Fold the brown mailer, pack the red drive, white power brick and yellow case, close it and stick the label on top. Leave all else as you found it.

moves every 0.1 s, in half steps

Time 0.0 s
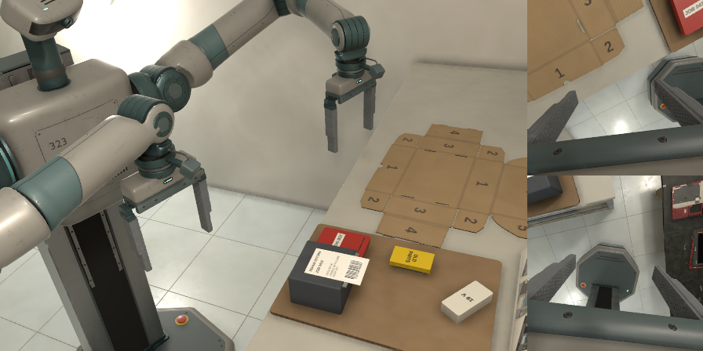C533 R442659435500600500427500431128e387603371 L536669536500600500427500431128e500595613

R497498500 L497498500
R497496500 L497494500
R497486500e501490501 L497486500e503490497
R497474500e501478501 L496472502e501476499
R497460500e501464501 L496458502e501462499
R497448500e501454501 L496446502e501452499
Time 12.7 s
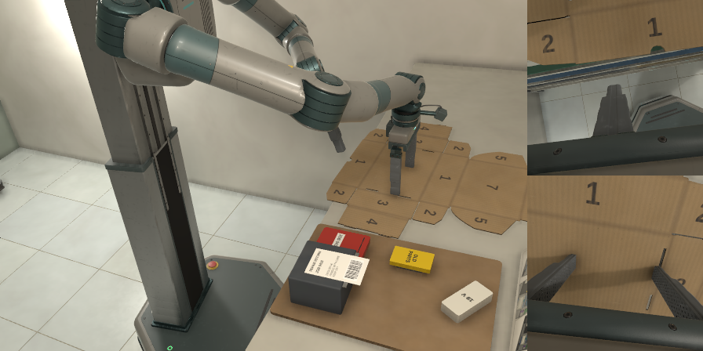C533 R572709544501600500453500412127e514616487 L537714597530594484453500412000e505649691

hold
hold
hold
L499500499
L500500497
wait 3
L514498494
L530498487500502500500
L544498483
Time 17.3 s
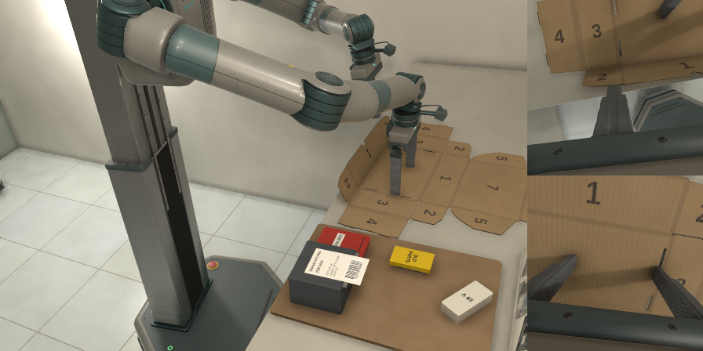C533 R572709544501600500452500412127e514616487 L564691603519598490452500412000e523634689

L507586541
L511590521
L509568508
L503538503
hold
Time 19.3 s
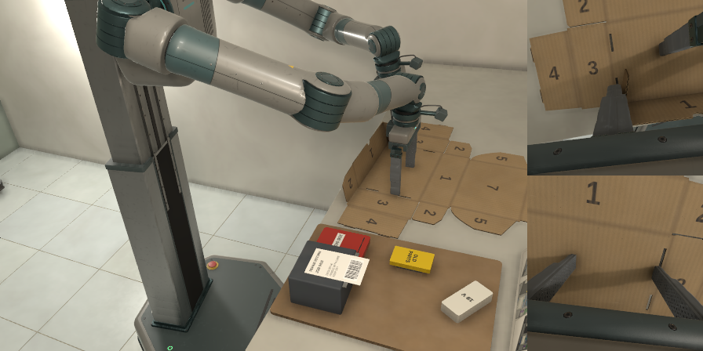C533 R572709544501600500452500412127e514616487 L578696587518598490451500413000e531638672

L443508444
L438516458
L446516476
L458508490e494508500
L491462510499500504500
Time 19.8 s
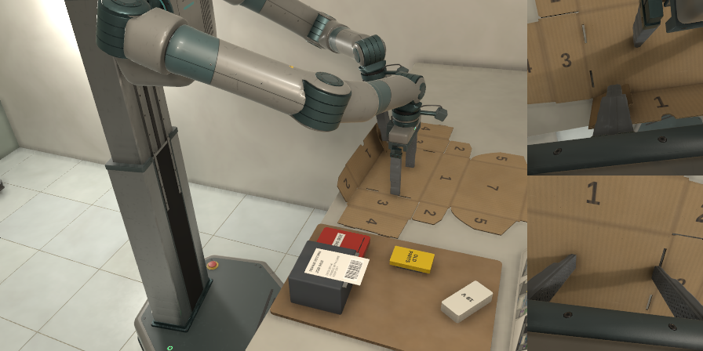C533 R572709544501600500452500412127e514616487 L568698581518598490451500413000e530642668

L526416531499500507500
L569404546498502514500
L602424554500502518529
L632466548503502521500
L648502535504500520540
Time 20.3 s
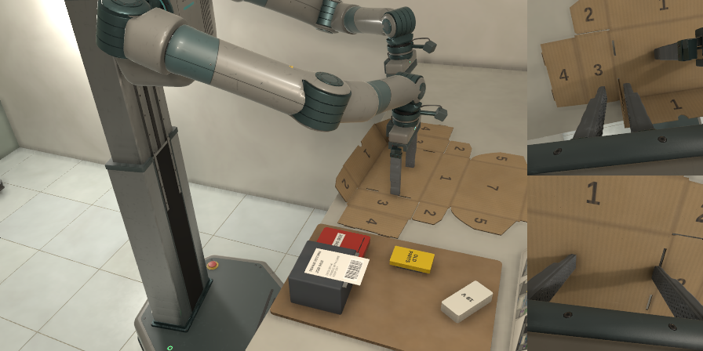C533 R572709544501600500452500412127e514616487 L582685589509599490451495413029e537631670

L648532517504500517534
L639550501505500512513
L619564480505500510500
L600572463
L579572453504500501500
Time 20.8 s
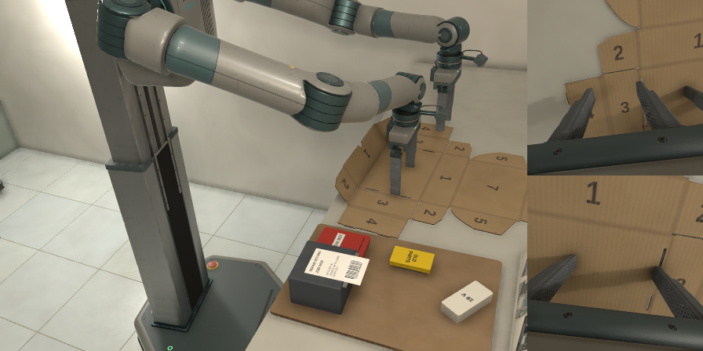C533 R572709544501600500452500412127e514616487 L610694588497600492451492413070e546626649

L567570449504500501500
L551562455
L529554467
L510540482
L500528492503500497500
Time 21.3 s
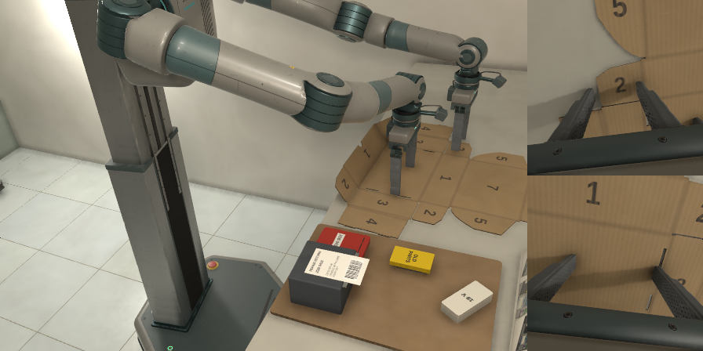C533 R572709544501600500452500412127e514616487 L619707580496600493451492413070e549624626

L495516493
L489508488
L489504485
L491500486
L492500491
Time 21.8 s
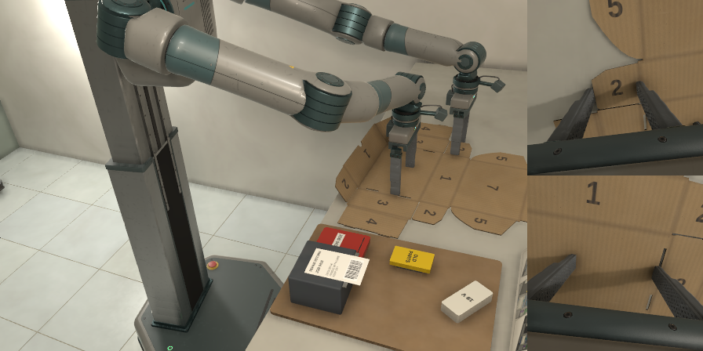C533 R572709544501600500452500412127e514616487 L618709578497600495451494413070e548625624

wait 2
L493498493
hold
L492494491
L492492491
L492488491
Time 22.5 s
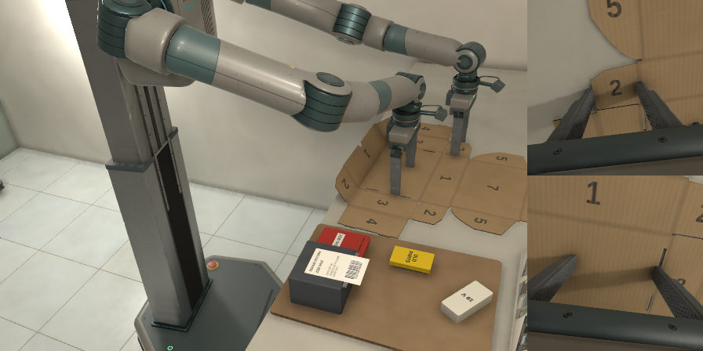C533 R572709544501600500452500412127e514616487 L618708578497600495451494413072e548625625

L492482491
L491472489
L489460488496500502500
L486446482493500505500
L483436474489500506500
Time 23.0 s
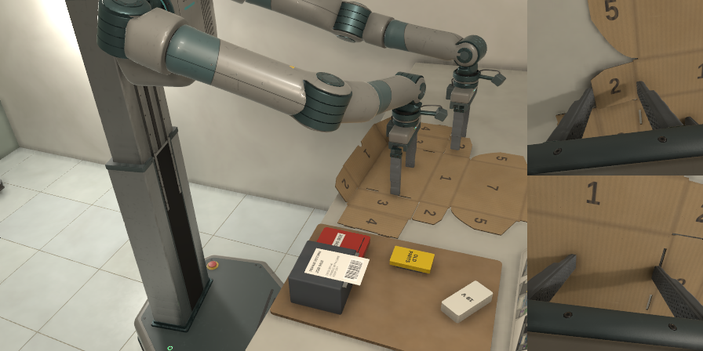C533 R572709544501600500452500412127e514616487 L618703577497600494451493413071e549624627

L476430460485500508500e509478508
L469430445484500509500e507480504
L459440429479500511500
L453454415479500511500
L448478408478500513500
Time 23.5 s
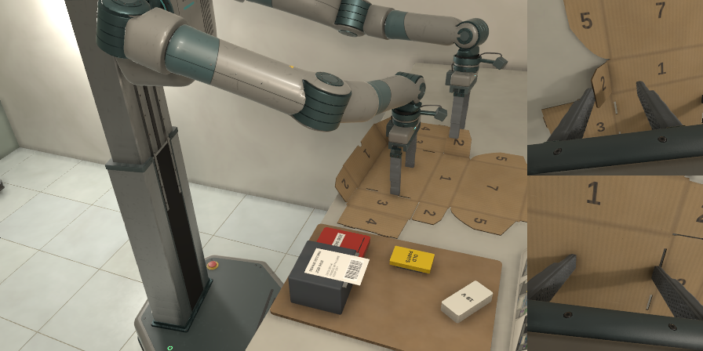C533 R572709544501600500452500412127e514616487 L612689567492598484452482414071e550621629

L448502405478500513500
L451530414478500513500
L459552426479500511500
L470566446
L476560457
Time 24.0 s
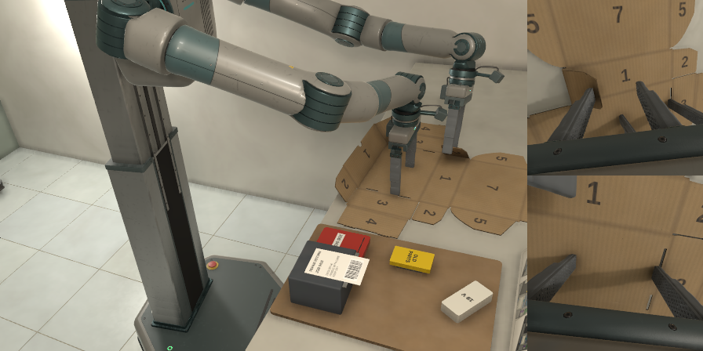C533 R572709544501600500452500412127e514616487 L603694551484595472454467417070e547627623

L483550474
L488542484
L494526492
L497506500
L504460517501500499500
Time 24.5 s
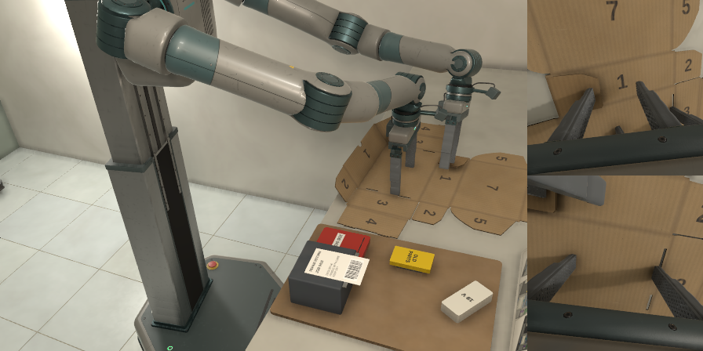C533 R572709544501600500452500412127e514616487 L601702547483594470454466418070e545630619

L512416538
L527394569505500497500
L534398597510500495500e526450566
L530426620514500494500e520458580
L518456634515502492500
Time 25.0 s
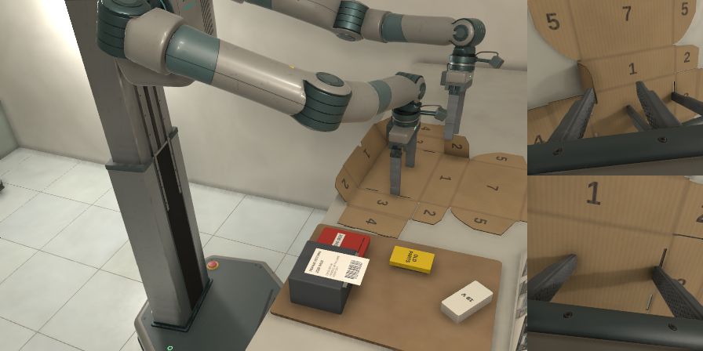C533 R572709544501600500452500412127e514616487 L607685562487596475453471416070e549624632

L501490646517502493500
L489516651518500492500
L481538647518500492500
L481550636515500492500
L484564620514500494500
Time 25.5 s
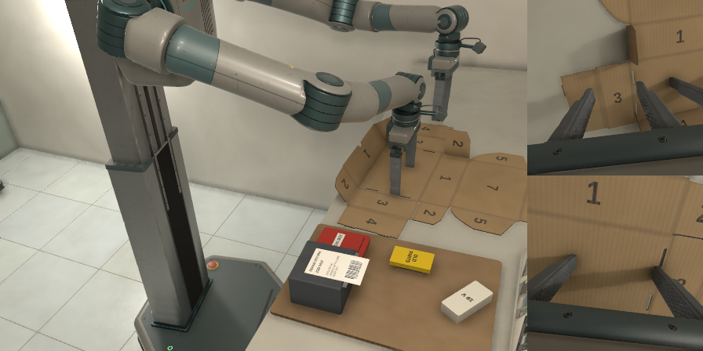C533 R572709544501600500452500412127e514616487 L606688591493599486452484414070e545626655

L489574605512500495500
L491584591512500495500
L493584580510500495500
L495572554
L494552527504500498500
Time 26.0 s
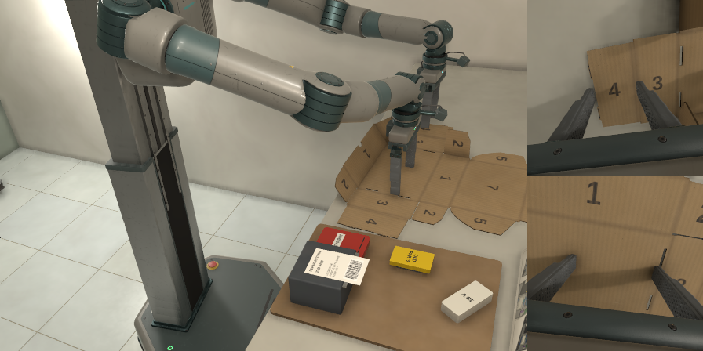C533 R572709544501600500452500412127e514616487 L605704610496600493451492413070e539631665

L497532506
L494520495
L492510488
L491502484
hold
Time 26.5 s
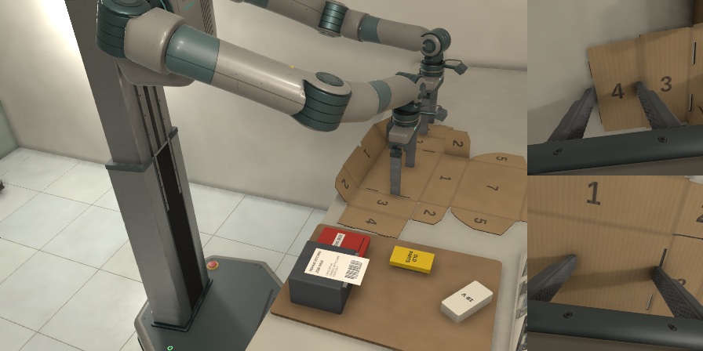C533 R572709544501600500452500412127e514616487 L604709610497600494451494413070e538633664

L492502488
hold
hold
L494498492
L492492491
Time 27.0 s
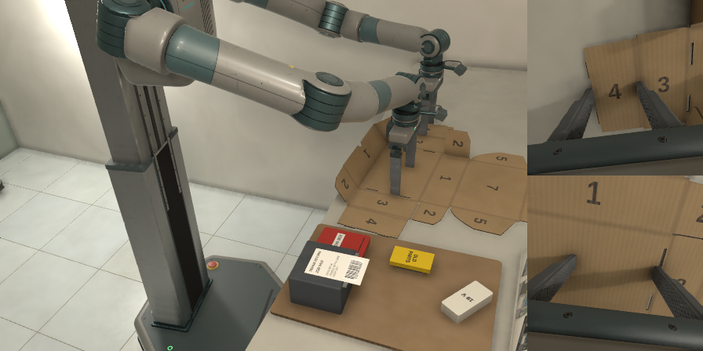C533 R572709544501600500452500412127e514616487 L604709609497600495451494413071e538633664

L494486489
L492476488
L492464485
L489454479e509482502
L484444470
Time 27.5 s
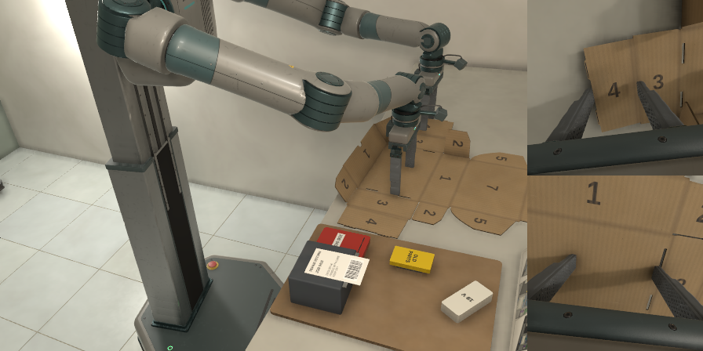C533 R572709544501600500453500412127e514616487 L603703608497600495452494413072e538632665

L481442464
L490464481
L503498505
L514534526
L519554533
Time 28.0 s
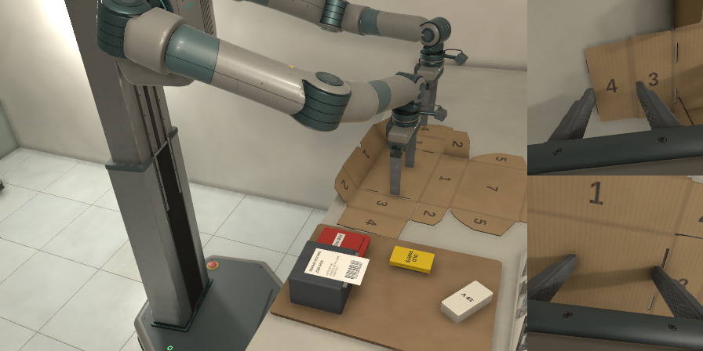C533 R572709545500600500453500412127e514616487 L603701608496600495451494413070e539630666

L514556526
L505544512
L497526495
L489510485
L488496481
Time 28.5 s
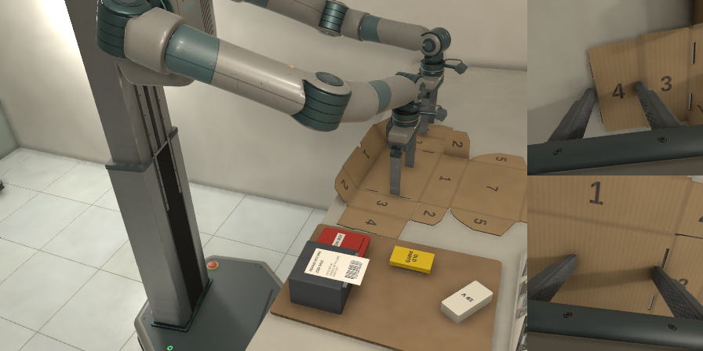C533 R572709545500600500453500412127e514616487 L604708609496600494451493413070e538632664

L489484482
L492472485
L494458486
L492442485496500502500
L489428479492500503500
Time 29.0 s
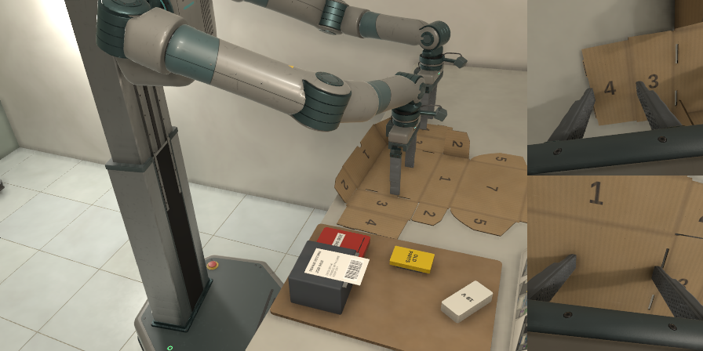C533 R572709545500600500453500412127e514616487 L602701606496600493451492413070e539631665

L481416470490500505500
L478410459489500506494
L472410448488500508500e518474495
L465412440488500508484
L464420433486500509500
